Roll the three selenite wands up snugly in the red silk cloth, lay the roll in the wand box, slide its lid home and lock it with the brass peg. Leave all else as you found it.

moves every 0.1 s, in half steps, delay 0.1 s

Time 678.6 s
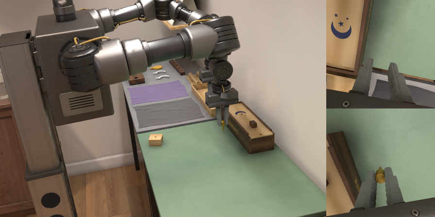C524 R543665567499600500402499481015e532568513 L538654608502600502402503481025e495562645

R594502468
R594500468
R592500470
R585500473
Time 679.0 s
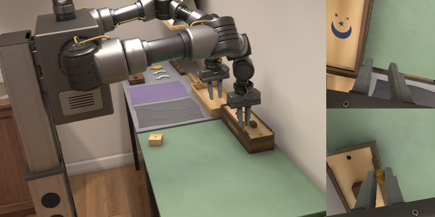C524 R561665561499600500402499481015e532570513 L538655608502600502402503481025e495562645

R565500479
R544500486
R521500492
R508500497
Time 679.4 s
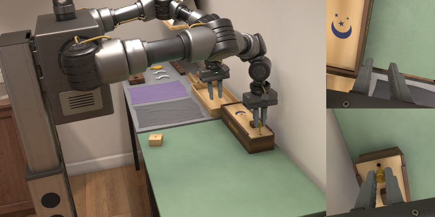C524 R571665558499600500402499481015e531572516 L538655608502600502402503481025e495562645

hold
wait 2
R498502500
R498506500
R498510500
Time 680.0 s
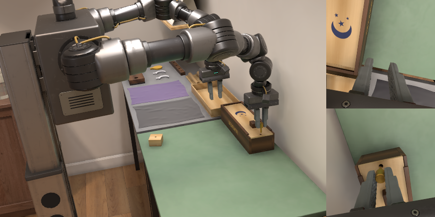C524 R571666558500600500402500481015e531572516 L538655608502600502402502481025e495562645

R500512500
R500512500
R500512500
R498512500
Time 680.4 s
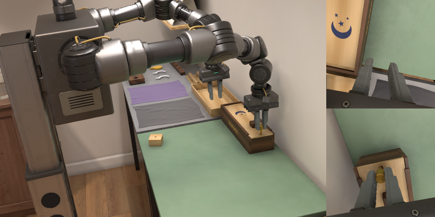C524 R571668558500600500402500481015e531574517 L538655608502600502402502481025e495562645

R498512500
R500512500
R502510500
R500510500
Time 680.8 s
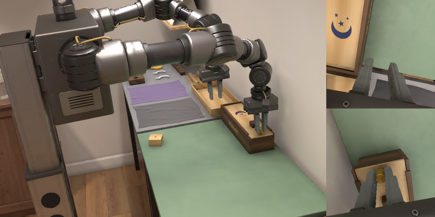C524 R571670558500600500402500481015e531576517 L538655608502600502402503481025e495562645

R500510500
R500512500
R500512498
hold
